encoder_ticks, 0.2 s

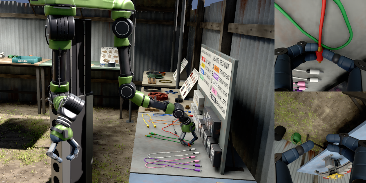R joints 26 -16 124 -34 -83 -104, 370 -419 194, 26 -4 -97, 17 99 0, 24, tips 0 -21 130, 12 20 131, -12 20 130. L joints 37 0 76 -10 -36 -152, 442 477 1, 13 -9 -99, 56 83 0, 7, tips 0 12 128, 12 -11 130, -12 -13 130. Torso joints 821. Base. Camera 1263 -1083 766, -61 76 -24, 77 64 5
2344,1866,3454,1656,1108,867,24,0,-21,130,12,20,131,-12,20,130,2464,2050,2917,1937,1635,324,7,0,12,128,12,-11,130,-12,-13,130,821,0,0,2048

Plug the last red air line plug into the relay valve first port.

2345,1865,3455,1657,1109,866,24,0,-22,129,12,20,130,-12,20,130,2464,2035,2994,1949,1575,309,0,0,-5,116,12,3,122,-12,2,122,821,0,0,2048
